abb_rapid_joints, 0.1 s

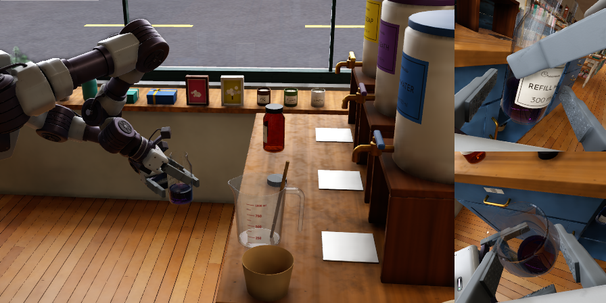R joints 104 1 -144 128 -84 -50 66, 528 -188 36, 74 -21 -64, -28 -96 0, 67. L joints 47 8 -66 54 -37 42 -154, 515 -180 -2, -8 -100 1, -100 8 0, 96. Torso joints 729. Camera -244 -1384 719, 56 73 -40, 79 -62 -2
T_ROB_R: MoveAbsJ [104.4,0.6,-144.5,128.3,-83.6,-50.2,66.4], vmax, fine, tool0;
T_ROB_R: g_MoveTo 67.4;
T_ROB_L: MoveAbsJ [47.0,7.8,-66.2,54.1,-36.6,42.2,-154.5], vmax, fine, tool0;
T_ROB_L: g_MoveTo 96.1;
Set_torso [729.0];

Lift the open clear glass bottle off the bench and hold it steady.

T_ROB_R: MoveAbsJ [104.4,0.4,-144.5,128.4,-83.8,-50.1,66.6], vmax, fine, tool0;
T_ROB_R: g_MoveTo 57.9;
T_ROB_L: MoveAbsJ [47.2,5.6,-66.6,52.7,-35.5,41.4,-154.2], vmax, fine, tool0;
T_ROB_L: g_MoveTo 85.0;
